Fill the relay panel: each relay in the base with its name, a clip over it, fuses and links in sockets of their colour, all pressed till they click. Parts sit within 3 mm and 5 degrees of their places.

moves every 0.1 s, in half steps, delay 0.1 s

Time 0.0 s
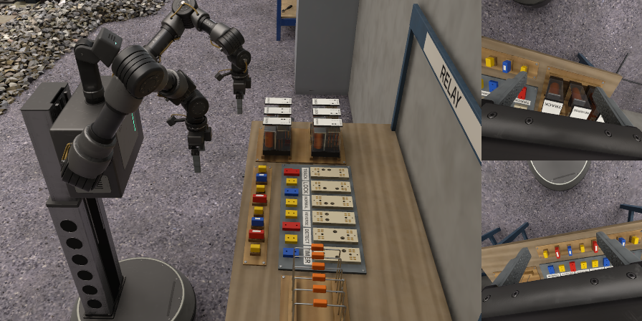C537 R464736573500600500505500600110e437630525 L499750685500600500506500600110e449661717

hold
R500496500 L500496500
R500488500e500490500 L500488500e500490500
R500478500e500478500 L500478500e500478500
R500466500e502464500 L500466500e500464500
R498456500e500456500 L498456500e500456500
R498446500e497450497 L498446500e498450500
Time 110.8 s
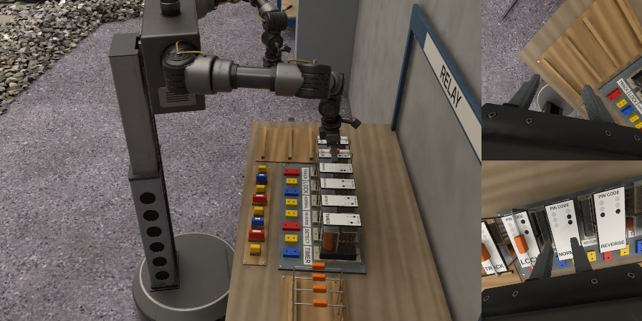C537 R582755598515599498490500400029e550655551 L538747720509599505548500412071e511654768

R467496382e460486397
R468498384e453490399
R467500380e446494400
R469498382e438500400
R469496382e428508398
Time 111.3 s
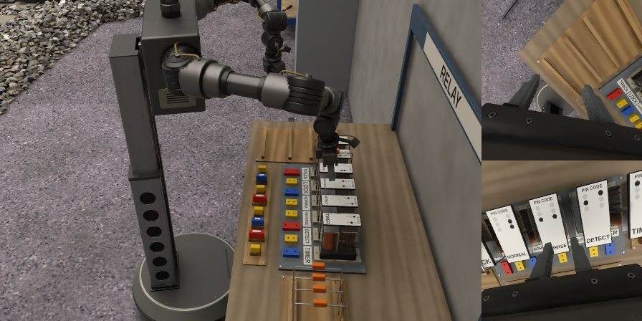C537 R574755569515599498490500400029e540652525 L538748720509599505548500412071e511654768

R467502382
R471498383
R467502382500500502500
R468502384
R468502384
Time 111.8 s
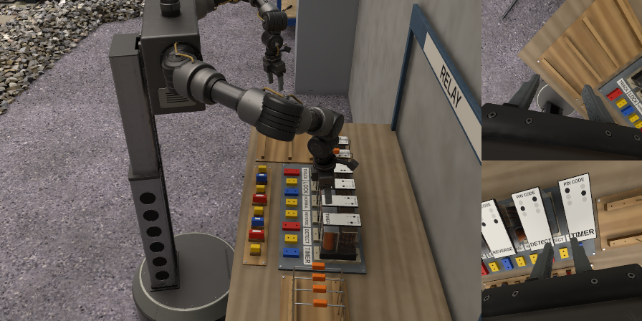C537 R567755540515599499490500400029e522654503 L538747720509599505548500412071e511654768

R469502382
R469500382
R469502382
R469504382
R469506382
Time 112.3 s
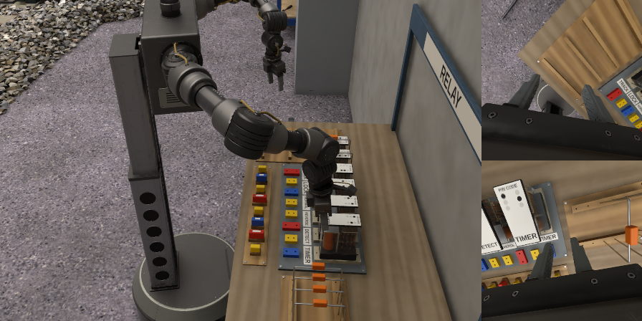C537 R560755511515599499490500400029e502655489 L538747720509599505548500412071e511654768

R468508384
R471514393
R476524413
R484532441
R492542472
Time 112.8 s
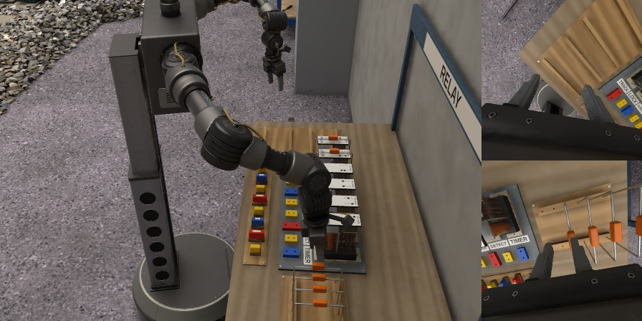C537 R553758485514599499490500400029e491658484 L537747720509599505548500412071e511654768

R498540491
R500524500
hold
hold
R498500500
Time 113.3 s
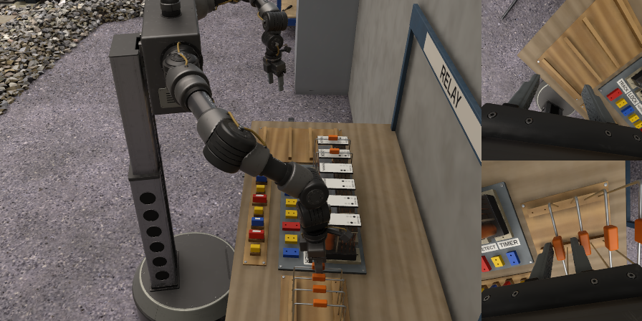C537 R553765481514599498490500400029e492660484 L538748720509599505548500412071e511654768

R500500500500500500470
hold
hold
hold
hold
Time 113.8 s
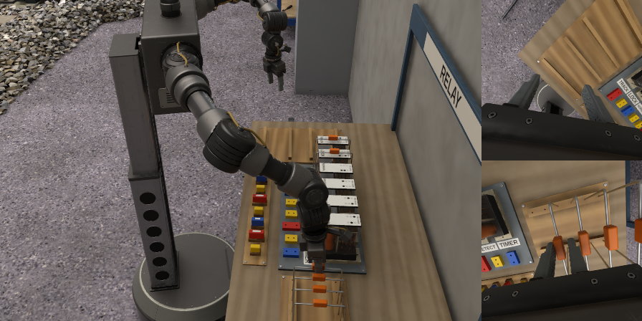C537 R552765481514599498490500400021e492660484 L538747720509599505548500412071e511654768

hold
hold
R500480500
R500454502
R501420506
R503396513
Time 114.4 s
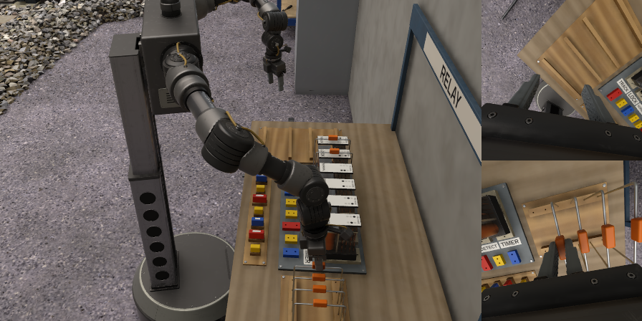C537 R552762481514599498490500400012e491659484 L538748720509599505548500412071e511654768

R506388526
R511390541
R519400562
R524410575
R529424590
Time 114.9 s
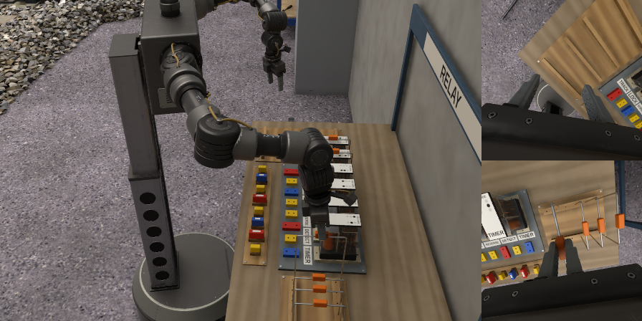C537 R554736488515599498490500400012e486654482 L537747720509599505548500412071e511654768

R531434599502500500500
R532448605e556456525
R531458609e564446533
R532464612e567434540
R531472611
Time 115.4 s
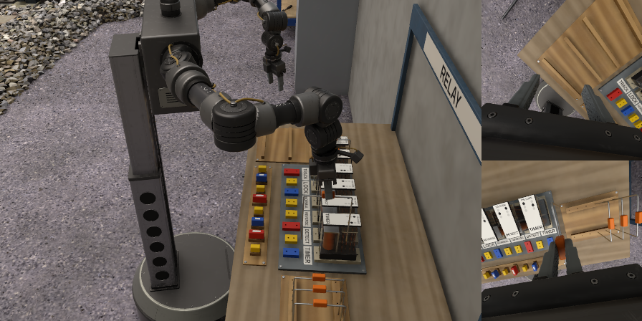C537 R561721512515599498490500400012e498645487 L538747720509599505548500412071e511654768

R532476612
R534480616e576450562
R535486617
R534488614
R532494616
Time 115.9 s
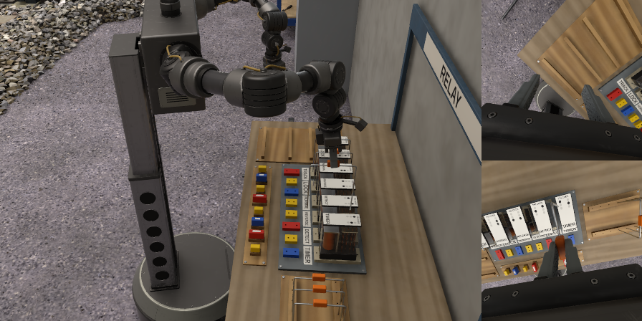C537 R569716540515599498490500400012e516632501 L538747720509599505548500412071e511654768

R534494616
R534498616e570482589
R534500616e567484597
R534500616
R534502616
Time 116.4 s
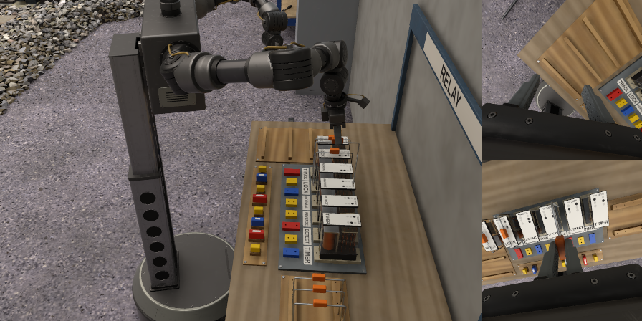C537 R576715568514599499490500400012e533628522 L538747720509599505548500412071e511654768

R532506612
R531510607
R524524585
R516540557
R506570526
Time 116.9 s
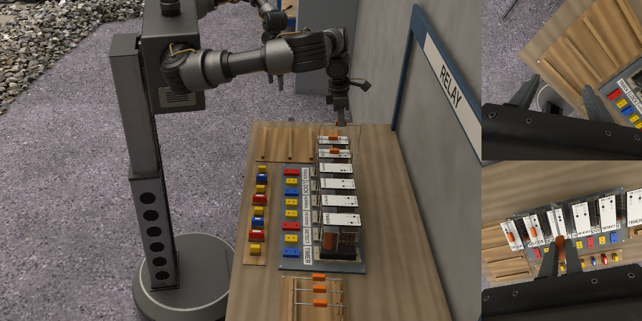C537 R584717595514599499490500400012e545629546 L538747720509599505548500412071e511654768

R503596507
R500616498
R500620498
R498616498
R498610500
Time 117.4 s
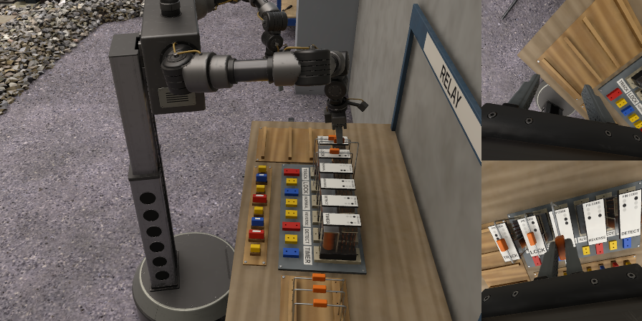C537 R585740598514599499490500400012e549645551 L538747720509599505548500412071e511654768

R498588500
R498566500
R500534500
R500514500
hold
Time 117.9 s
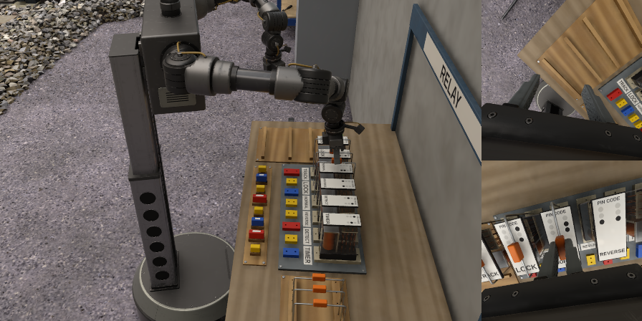C537 R585760598515599499490500400012e550659553 L538747720509599505548500412071e511654768

hold
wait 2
R498504498
R498510498
R498520498
R500526500
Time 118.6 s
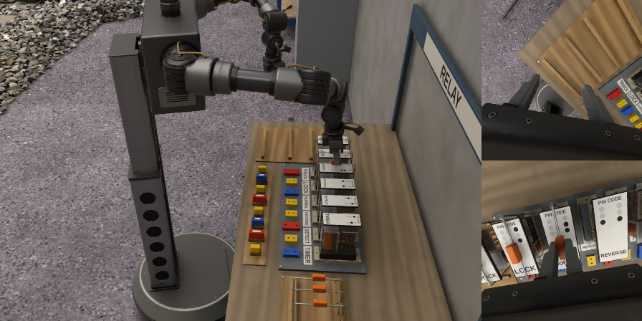C537 R584761598515599499490501400012e550660553 L538747720509599505548500412071e511654768

R500530500
R500532500
R500530500
R498538498
R498542498
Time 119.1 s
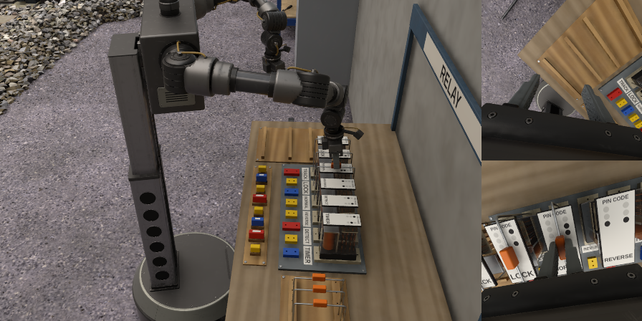C537 R585765598515599499490500400012e550663554 L537747720509599505548500412071e511654768

R498542498500500502500
R498532498
R498520498
R498510498e503496507
R498504498e503492507
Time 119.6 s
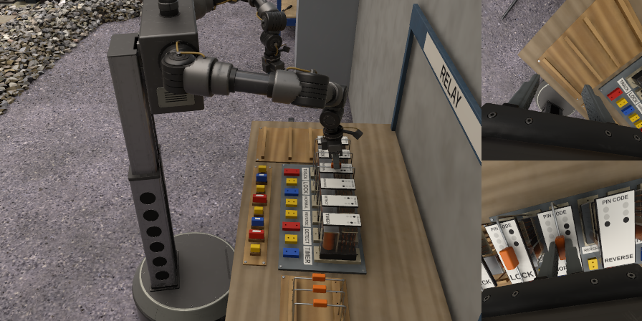C537 R585765598517599499490500400012e550663554 L537747720509599505548500412071e511654768

R498502498e503496507
Re500502500
hold
hold
hold
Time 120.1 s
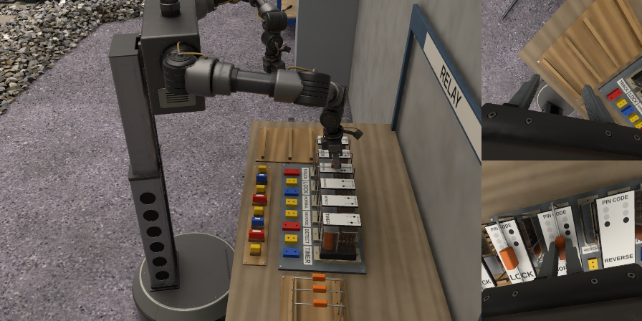C537 R585765598516599499490500400012e550662554 L537747720509599505548500412071e511654768

R498502500499500504517
hold
hold
hold
R500486500
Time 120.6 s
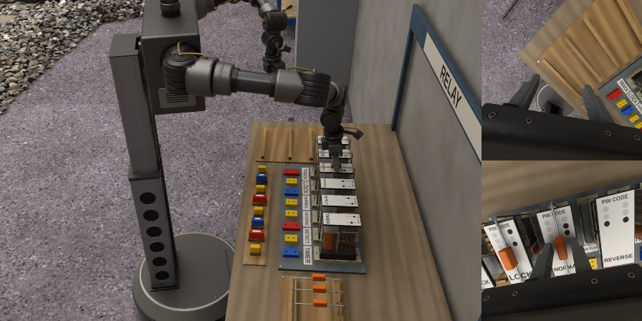C537 R585765598515599498490500400029e550662555 L538747720509599505548500412071e511654768

R500464500
R497456485
R489468459
R478486425
R471494399
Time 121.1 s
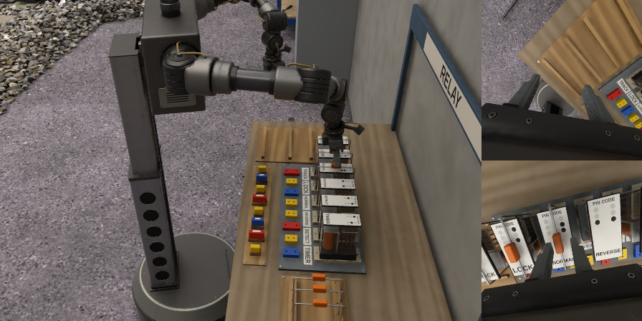C537 R584759595515599498490500400029e550658550 L538748720509599505548500412071e511654768

R468498384
R467500382e455490398
R467500382e448486402
R466500384
R466500386e435502404
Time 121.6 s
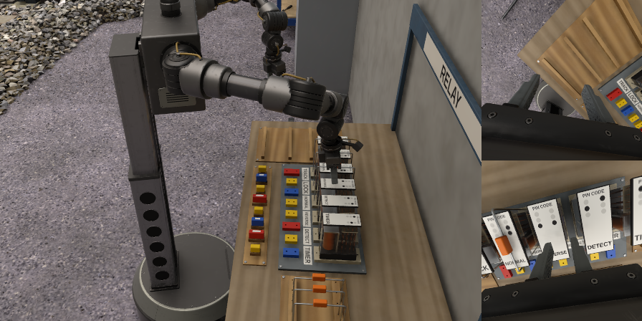C537 R577758568515599498490500400029e540655526 L538747720509599505548500412071e511654768

R467500382e425512403
R467500382
R467500380
R468498384
R466500384
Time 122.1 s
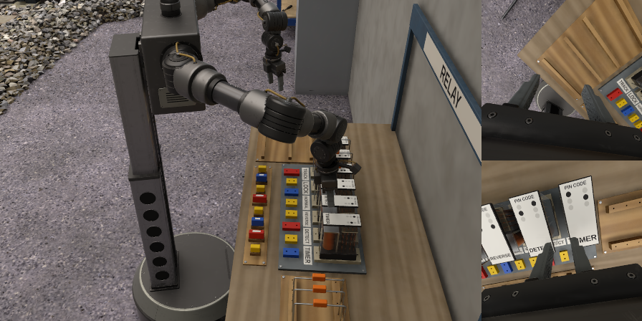C537 R570758543515599498490500400029e523656504 L538748720509599505548500412071e511654768

R466500384500500500500
R467500382
R467500382
R467500382
R466500384
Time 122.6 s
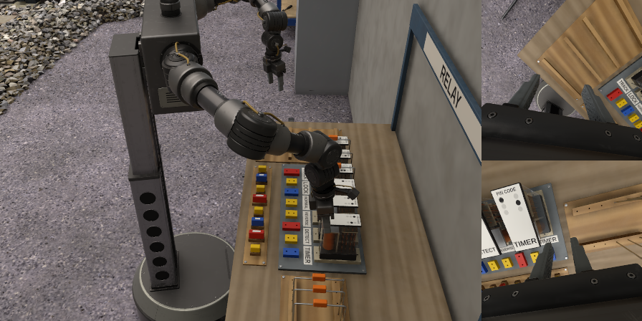C537 R562758511515599499490500400029e504657490 L538747720509599505548500412071e511654768

R468500386
R468502386
R468502386
R471506399
R477514419
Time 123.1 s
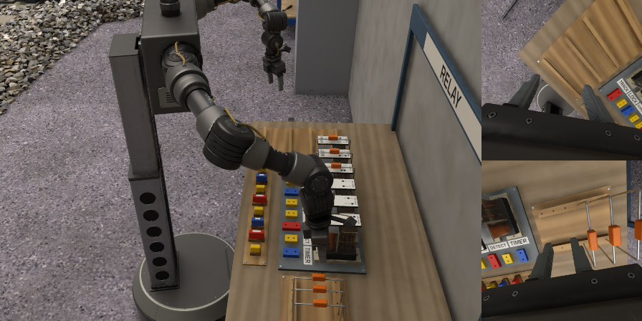C537 R555758485515599499490500400029e491658484 L538747720509599505548500412071e511654768

R486526452
R494538480
R499536496
hold
hold
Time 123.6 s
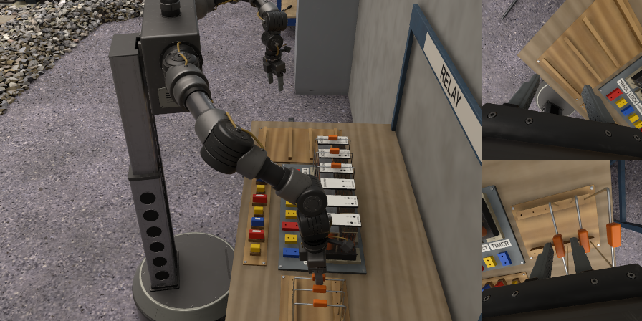C537 R551765471515599499490500400029e491661484 L538747720509599505548500412071e511654768

hold
hold
R500500502500500500470
hold
hold
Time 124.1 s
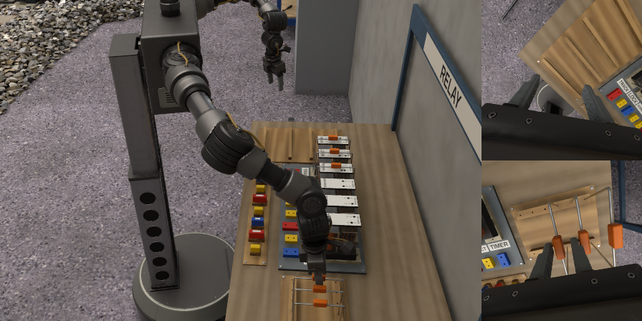C537 R551765471515599498490500400029e492661484 L538747720509599505548500412071e511654768

hold
hold
hold
R500496500
R500474500
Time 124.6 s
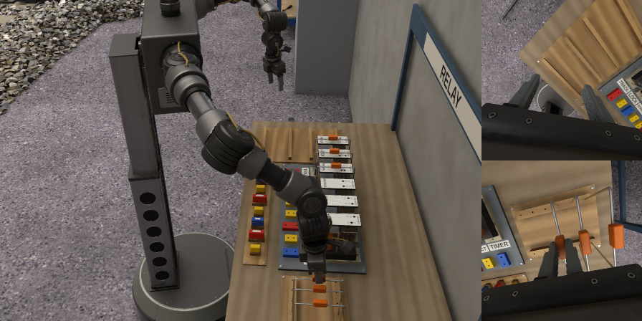C537 R551765471515599498490500400012e492661484 L538747720509599505548500412071e511654768

R502448500
R501416506
R503396515
R508388530
R515392544
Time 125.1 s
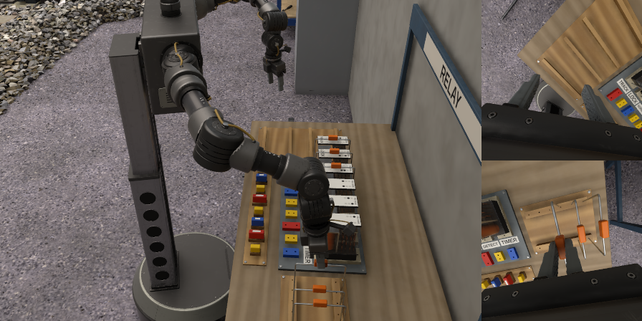C537 R552748473515599498490500400012e486657482 L538747720509599505548500412071e511654768

R521404562
R526416577
R529428592
R531440601
R534452606e549466519
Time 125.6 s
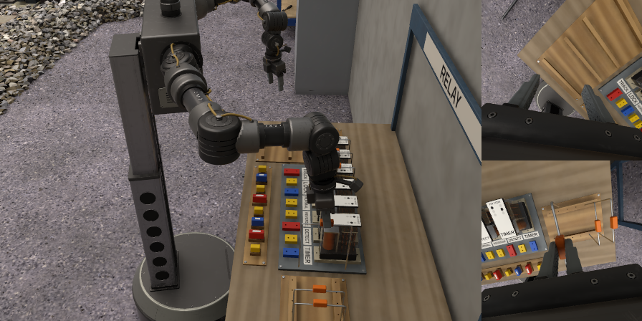C537 R556728488515599498490499400012e487652482 L538747720509599505548500412071e511654768

R535462610e556454525
R535470610e562446532
R534476612e567444540
R534480612e570454544
R534486614e571464549
